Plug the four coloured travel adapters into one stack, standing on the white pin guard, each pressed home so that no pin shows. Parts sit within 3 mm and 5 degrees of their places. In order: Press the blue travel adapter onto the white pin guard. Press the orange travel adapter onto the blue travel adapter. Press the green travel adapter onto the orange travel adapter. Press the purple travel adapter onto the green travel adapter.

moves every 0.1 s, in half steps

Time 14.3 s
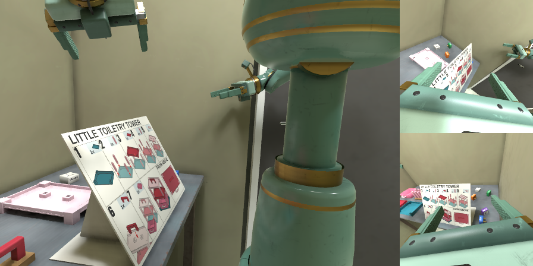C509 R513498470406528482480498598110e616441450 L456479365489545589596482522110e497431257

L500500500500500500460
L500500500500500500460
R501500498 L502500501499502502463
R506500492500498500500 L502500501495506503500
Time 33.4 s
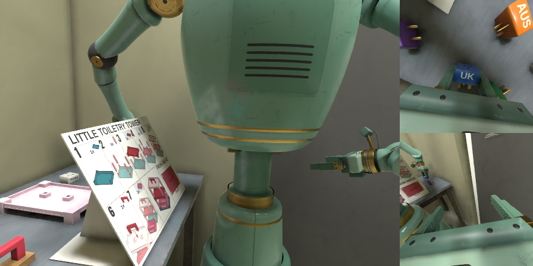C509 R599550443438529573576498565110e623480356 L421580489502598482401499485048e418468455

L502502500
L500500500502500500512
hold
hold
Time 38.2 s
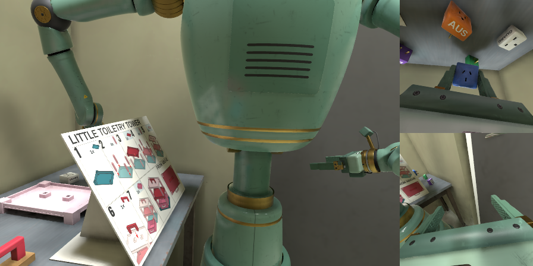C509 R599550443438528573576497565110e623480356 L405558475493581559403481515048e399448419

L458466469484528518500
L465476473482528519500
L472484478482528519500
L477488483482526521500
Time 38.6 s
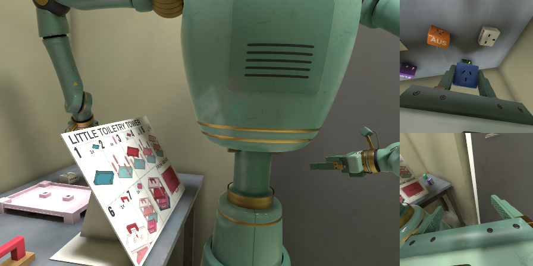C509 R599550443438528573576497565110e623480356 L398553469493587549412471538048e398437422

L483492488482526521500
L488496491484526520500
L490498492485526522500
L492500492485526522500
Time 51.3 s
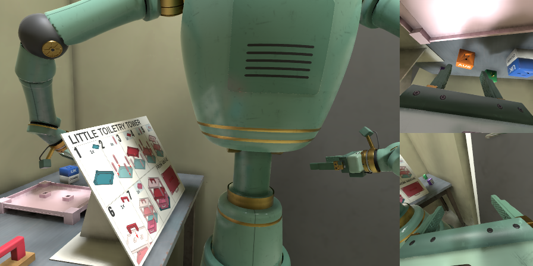C509 R599550443438528573576497565110e623480356 L406566454538576552419500559066e414469387

L505508503500502500500
L510520506500504500500
L515538511500506500500e523542517
L518548516500506500500
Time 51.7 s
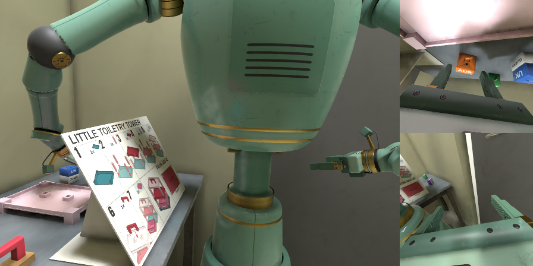C509 R599550443438528573576497565110e623480356 L408572456540576551421500562066e416474389

L519548518
L514540517
L509526510
L505514505
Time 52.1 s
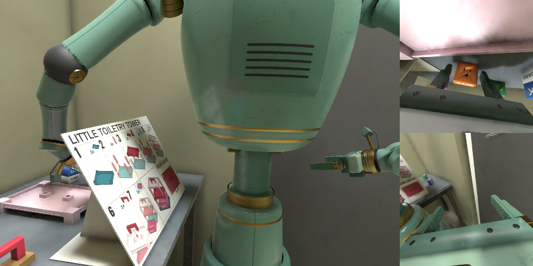C509 R599550443438528573576498565110e623480356 L411579459541576550422500563066e420483395

hold
hold
hold
L500500500500500500460
L500500500500500500460
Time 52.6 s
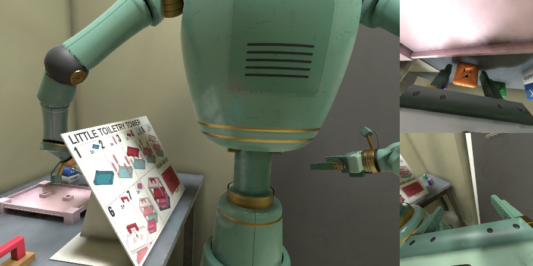C509 R599550443438528573576497565110e623480356 L411580459541576550422500562064e421483395

L500500500500500500460
L500500500500500500490
L500500500500500500490
L500500500500500500490
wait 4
L500496500
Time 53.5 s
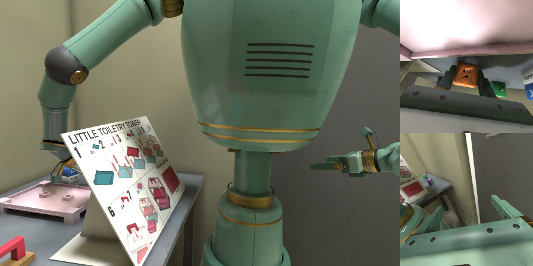C509 R599550443438528573576497565110e623480356 L411580459541576550422500563048e421483395

L500492500
L499484502499500502500
L497478503497502505500
L494472501496504509500
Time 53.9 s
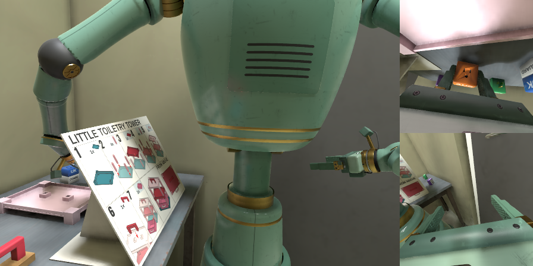C509 R599550443438528573576497565110e623480356 L411576459539578549422499563048e418480393

L493470504495506514500
L491474506490510521500
L490480509488514526500
L488484509486516528500
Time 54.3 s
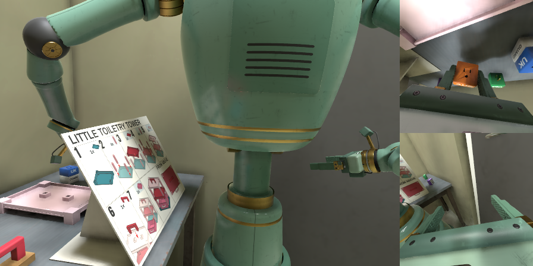C509 R599550443438528573576497565110e623480356 L409571461528587540429491570048e411469394

L487486507486516528500e450430557
L489488505486516528500e452428577
L489490505484518528500e463434580
L487488505486520528500e477452567
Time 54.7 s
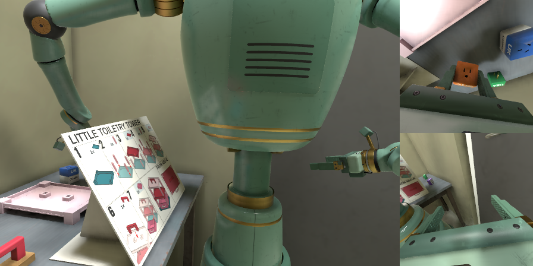C509 R599550443438528573576498565110e623480356 L406568462513595527441485580048e401455409

L486488503486520526500
L486490501486518528500
L486492501488518529500
L486490501488520529500
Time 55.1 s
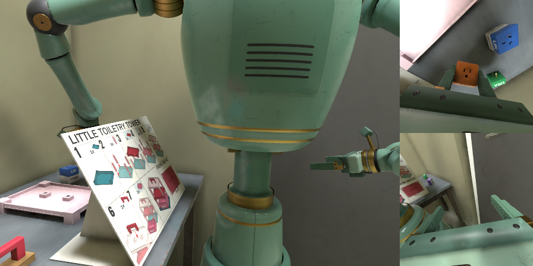C509 R599550443438528573576497565110e623480356 L403566462495598518457482589048e400452414

L486490503488520529500
L486490503490520529500
L486490501490522529500
L488492501490522529500
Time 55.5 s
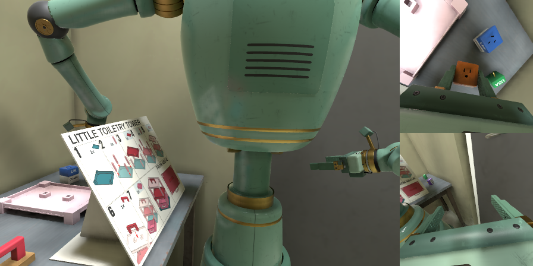C509 R599550443438528573576497565110e623480356 L400564463476596512476482596048e401454413

L489492498492520529500
L488490501492522529500
L488490501492522527500
L490490502494522528500
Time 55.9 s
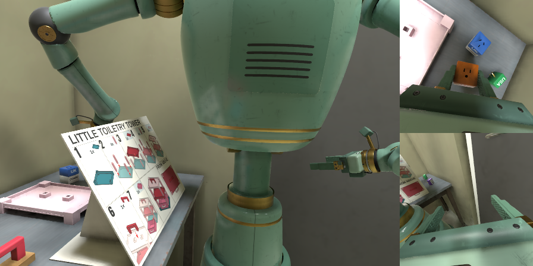C509 R599550443438528573576497565110e623480356 L397562463458590512496485599048e402458412

L490490500494524528500
L490490500494524528500
L490490500496524528500
L490490500496524528500
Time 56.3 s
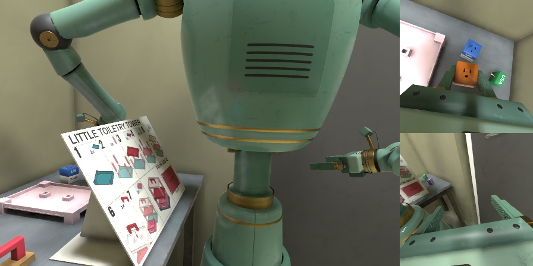C509 R599550443438528573576497565110e623480356 L395560463443580519517490598048e404462411

L488488501496522528500
L490488500496522528500
L490490500498520525500
L492492500496518519500
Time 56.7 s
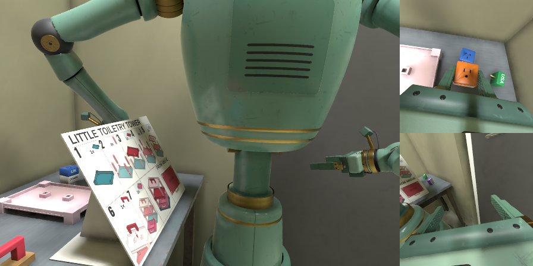C509 R599550443438528573576497565110e623480356 L393558464432569527534497594048e405465409

L494492499497514515500
L496494499498508511500
hold
L500500500500500502500
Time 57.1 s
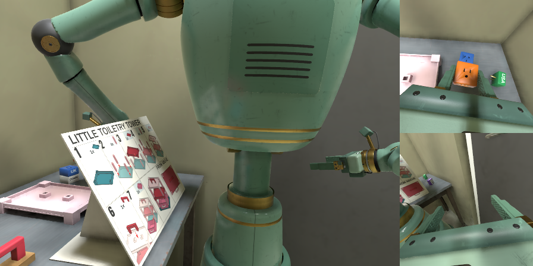C509 R599550443438528573576497565110e623480356 L392557463429564529539500592048e406466408

hold
hold
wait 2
L491498504
L478498509
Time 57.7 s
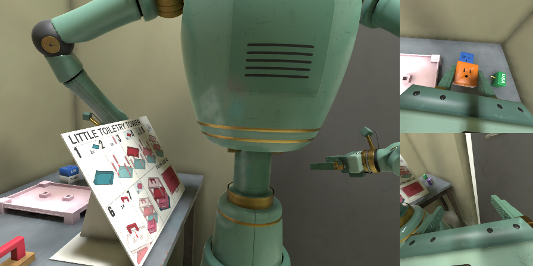C509 R599550443438528573576497565110e623480356 L391557464429564529539500592048e406466408

L455500519
L438500527
L438502527
L446504523
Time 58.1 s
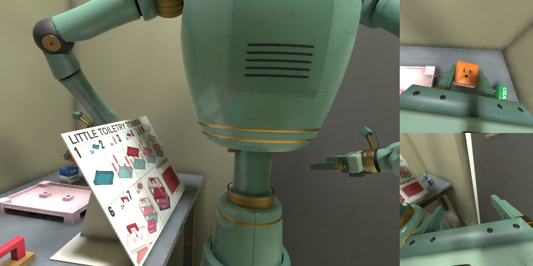C509 R599550443438528573576497565110e623480356 L380557469429564529539500592048e404464412

L464506515
L485506506
hold
L500500500
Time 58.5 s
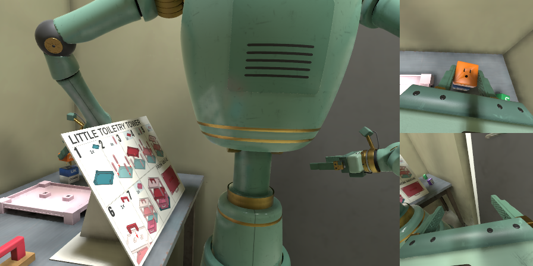C509 R599550443438528573576497565110e623480356 L375559471429564529539500592048e405465413

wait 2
L500500500
L500502500
L500506500
L500508500
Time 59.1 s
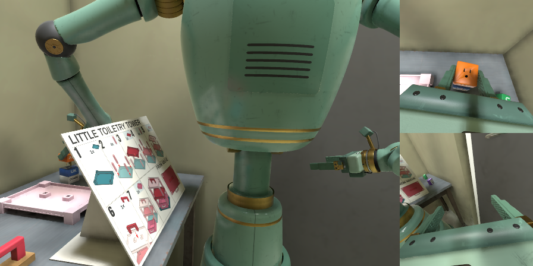C509 R599550443438528573576497565110e623480356 L374559471429564529539501592048e405466413

L502510500
L502510500
L500510500
L500510500
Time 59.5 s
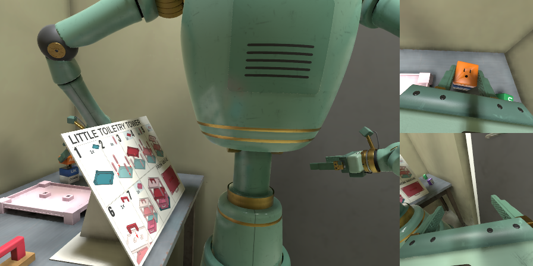C509 R599550443438528573576497565110e623480356 L375562471429564529539501592048e406468413

L500510500
L500510500
L500512500
L498514500
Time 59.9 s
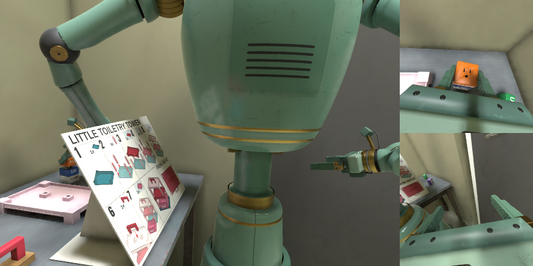C509 R600550442438528573576498565110e623480356 L375563471429564529539501592048e407470413

L498514500
L500514500
L500516500
L498518500
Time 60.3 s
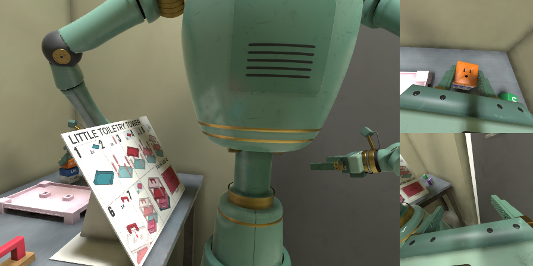C509 R600550442438528573576498565110e623480356 L375565471428563529539501592048e408472413

L498520500
L498520500
L498502500500500500500
L498502500501500498500
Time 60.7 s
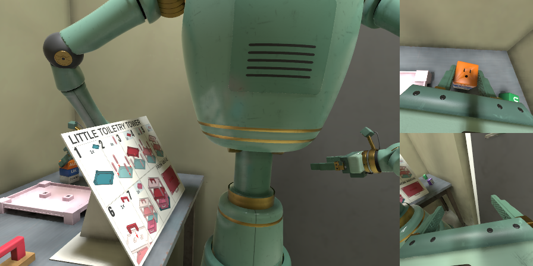C509 R600550442438528573576498565110e623480356 L375566471428563529539501592048e409472413

hold
hold
hold
L499502502500500500500
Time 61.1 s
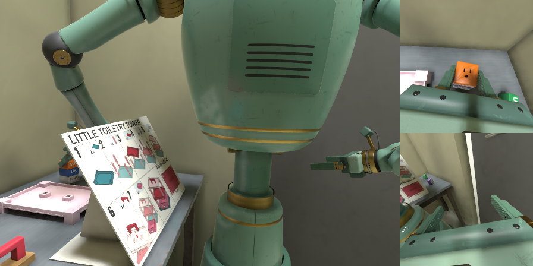C509 R600550442438528573576498565110e623480356 L375566471429564529539500592048e408472413

L498500500
hold
hold
hold
L500500500
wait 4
L500500500500500500518
hold
hold
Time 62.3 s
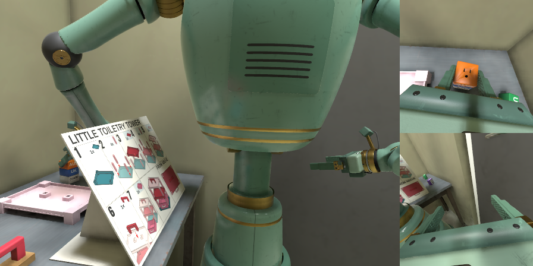C509 R599550443438528573576497565110e623480356 L375566471429564529539501592048e408472413

hold
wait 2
L500498500
L502498500
L506492499
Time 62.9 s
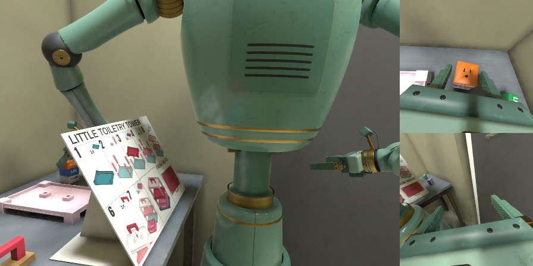C509 R599550443438528573576497565110e623480356 L375566471429564529539500592066e408472413

L513482495
L521472493
L524466490501498498500
L524462490503494495500
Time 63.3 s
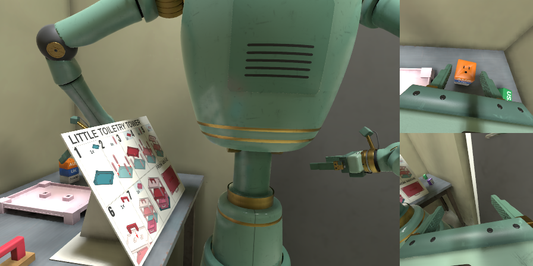C509 R599550443438528573576497565110e623480356 L379560469429565529538500592066e406467411

L525466492502490491500
L522472497503484487500
L517482502505478485500
L514492505506474480500
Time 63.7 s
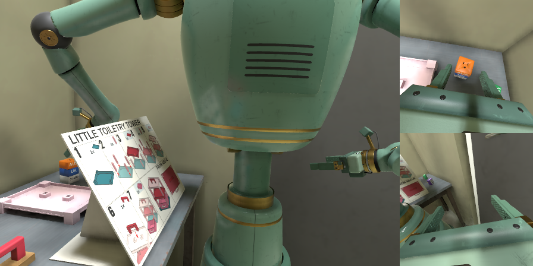C509 R599550443438528573576497565110e623480356 L384554468433570523527494596066e403460412

L511498510507472478500
L509502514507472478500
L508504517507470478500
L510506516507470478500
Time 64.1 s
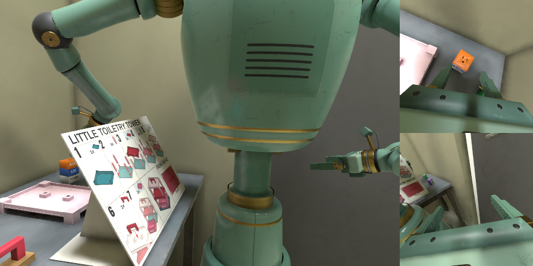C509 R599550443438528573576497565110e623480356 L386555471441580514504486599066e403460414

L510508516507472478500
L510508516509472477500
L512508518509472477500
L513506520509470477500
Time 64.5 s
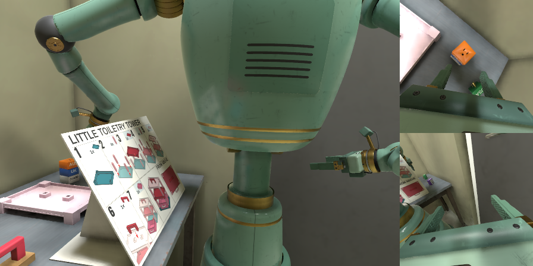C509 R599550443438528573576497565110e623480356 L388556475453588507480481596066e403462415

L513504520509470477500
L513506522509472477500
L512508524509472477500
L512508526507472478500
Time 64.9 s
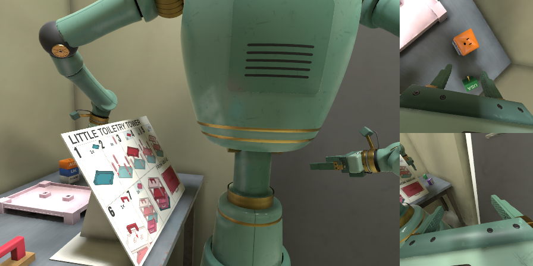C509 R599550443438528573576497565110e623480356 L391558479468595505456481588066e405465417

L515508527507472478500
L515508527509472477500
L513510530509470477500
L514510532509472477500
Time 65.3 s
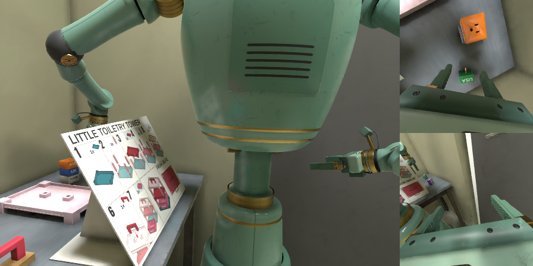C509 R599550443438528573576497565110e623480356 L394560485484599505434485574066e407470420

L514510532509472477500
L514508532509472477500
L513508530507474478500
L510506526506478480500
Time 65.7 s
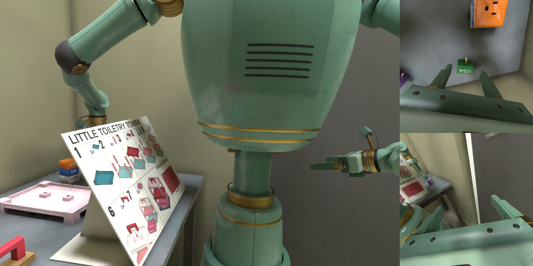C509 R599550443438528573576497565110e623480356 L397562492500600509419494558066e411475424

L509504521505484486500
L508502515504488491500
L504502507503492493500
hold
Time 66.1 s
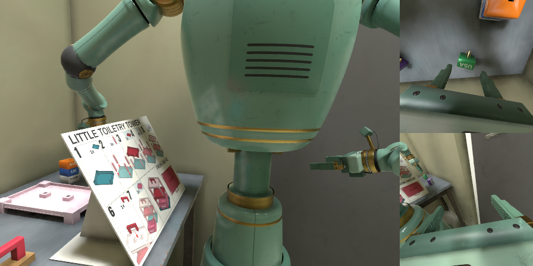C509 R599550443438528573576498565110e623480356 L398563496507599512413500549066e412477426

hold
hold
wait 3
L500506502
L500516502500502500500
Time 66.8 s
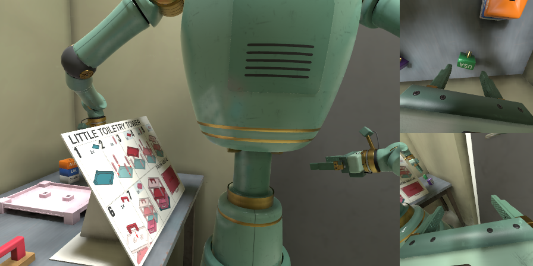C509 R599550443438528573576497565110e623480356 L398564496507599512413500550066e413478427

L500532502500506502500
L502546501500506502500
L502548501500504500500
L503544503
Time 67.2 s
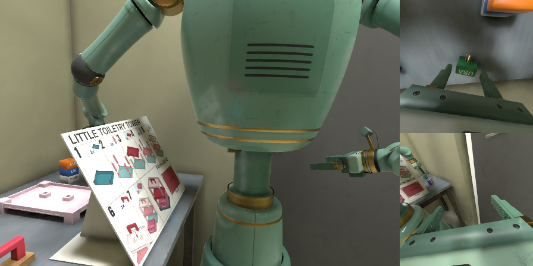C509 R599550443438528573576497565110e623480356 L399573496508599512415500553066e418483431

L503536503
L502528501
L500518500500500502500
L500510502
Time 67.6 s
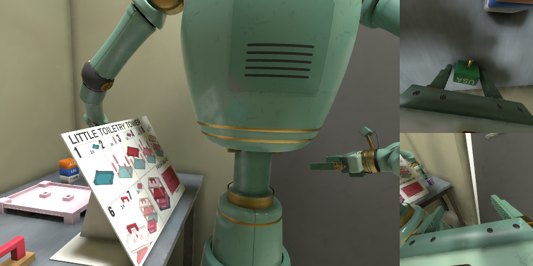C509 R599550443438528573576498565110e623480356 L399579497508599512415500553066e422486435

L500504500
hold
hold
L500500500500500500460
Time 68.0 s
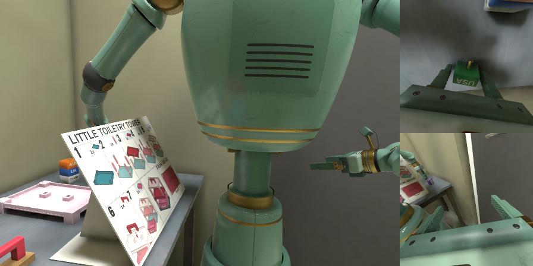C509 R599550443438528573576497565110e623480356 L399580497507599512415500553066e422486435

L500500500500500500460
L500498500500500500460
L500498500500500500490
L500500500500500500490
L500500500500500500490
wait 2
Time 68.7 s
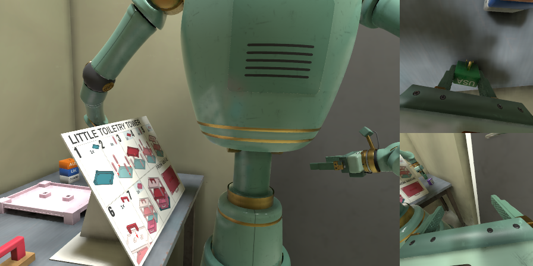C509 R599550443438528573576497565110e623480356 L399580497507599512415500553048e422486436

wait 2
L500496500
L500494500
L501490496
L501484487
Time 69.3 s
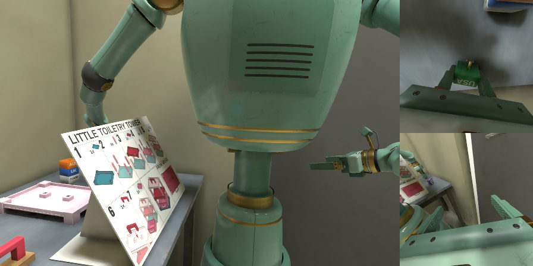C509 R599550443438528573576498565110e623480356 L399579496507599512415500553048e421486434

L502478475500502500500
L507476459
L509480442500504500500
L512486427500506500500
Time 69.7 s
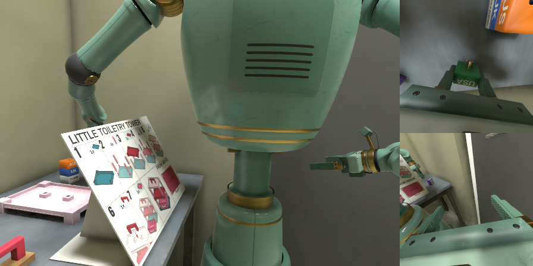C509 R599550443438528573576498565110e623480356 L400574488506599512416499555048e415481423

L514494419500506498500
L513500417500506498500
L513508425500506498500
L510516436500506498500e499492459
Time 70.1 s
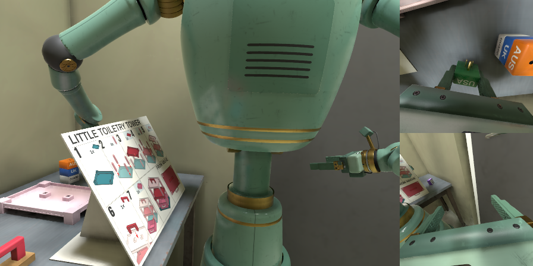C509 R599550442438528573576497565110e623480356 L403574471507599512419499558048e410474409

L508520455500506498500
L504520472
L501516487
L501512496
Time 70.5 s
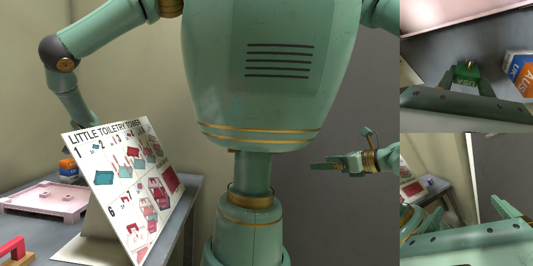C509 R599550443438528573576497565110e623480356 L404578464509599511420500561048e411475405

L502508500
L500504500
hold
L500500500500502500512
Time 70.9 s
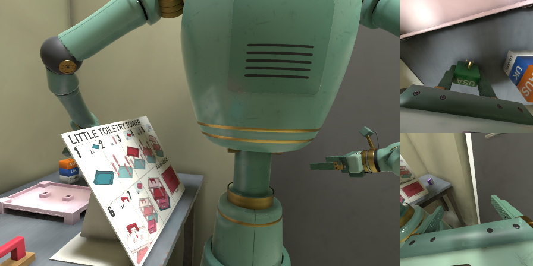C509 R599550443438528573576497565110e623480356 L404580464508599511420500560048e412476406

hold
hold
hold
hold
L500500500497498503500
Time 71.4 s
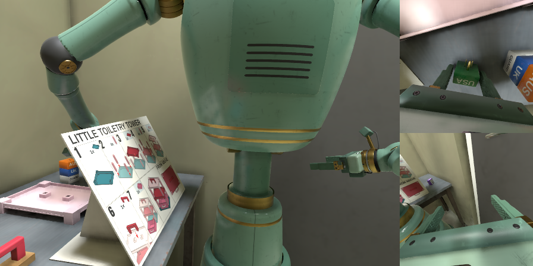C509 R599550443438528573576497565110e623480356 L404580464509599511421500561060e412476406

L500500498493500504500
L500500500488500509500
L500502498479500515500
L500502498474500519500
